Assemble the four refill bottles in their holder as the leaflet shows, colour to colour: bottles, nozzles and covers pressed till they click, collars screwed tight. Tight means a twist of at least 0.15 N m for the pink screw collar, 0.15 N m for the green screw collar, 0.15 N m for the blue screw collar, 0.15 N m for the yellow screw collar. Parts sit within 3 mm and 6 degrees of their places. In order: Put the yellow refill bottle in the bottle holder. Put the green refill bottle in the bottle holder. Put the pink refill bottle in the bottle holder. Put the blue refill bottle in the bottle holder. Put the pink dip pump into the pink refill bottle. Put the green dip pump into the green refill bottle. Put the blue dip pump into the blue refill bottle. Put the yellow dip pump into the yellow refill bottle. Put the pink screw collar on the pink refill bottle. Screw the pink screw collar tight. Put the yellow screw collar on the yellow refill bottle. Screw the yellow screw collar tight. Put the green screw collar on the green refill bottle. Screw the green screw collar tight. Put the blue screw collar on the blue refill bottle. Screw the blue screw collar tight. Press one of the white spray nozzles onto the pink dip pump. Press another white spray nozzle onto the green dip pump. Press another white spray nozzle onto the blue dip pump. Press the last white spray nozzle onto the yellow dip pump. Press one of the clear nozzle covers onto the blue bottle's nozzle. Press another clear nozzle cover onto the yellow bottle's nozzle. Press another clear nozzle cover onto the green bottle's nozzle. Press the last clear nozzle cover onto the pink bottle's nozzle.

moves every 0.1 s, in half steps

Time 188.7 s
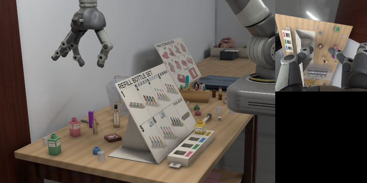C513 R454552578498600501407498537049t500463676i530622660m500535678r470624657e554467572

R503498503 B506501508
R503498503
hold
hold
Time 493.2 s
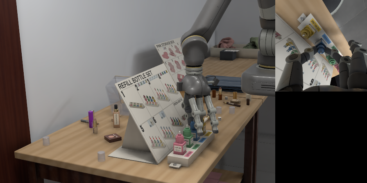C513 R544612588500600500525500403021t500476675i530595676m500520677r470599675e601463601

R500498500500564500500t500499500i500501499m500501500e514506476
R500500500500534500500t500498500m500502500
R500500500t500497500i500501500m500503500
Rt500496500i500502499m500505500r500502499
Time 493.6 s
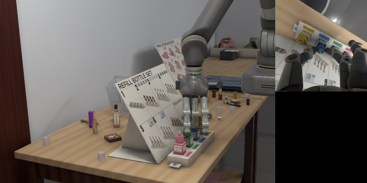C513 R544612588500600500494500400026t500474675i530596676m500523678r470599675e603464598

Rt500494500i500514493m500506500r500513492
Rt500496500i500517491r500515491
R501490502500488500500i500516490r500514491
R501474502500470500500i500514490r500511492
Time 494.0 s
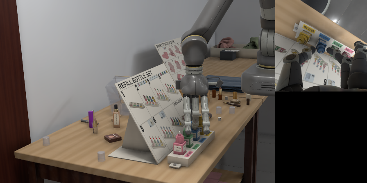C513 R544611588500600500499500400037t500469675i530612667m500529678r470614666e603463599

R500472500500450500500i500512490m500501500
R500486500500428500500r500506495
R500498500500416500500i500505496r500505495
R498500501500412500500r500505496e491498518
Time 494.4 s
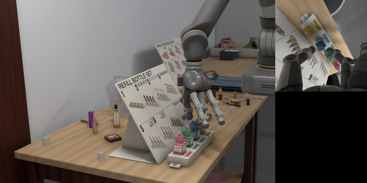C513 R544607588500600500548500412037t500469675i530624658m500529678r470621660e603461606

R498504501500412500500r500504496
R500516500500412500500
R500522500500426500500t500504500m500495500
R500518500500452500500
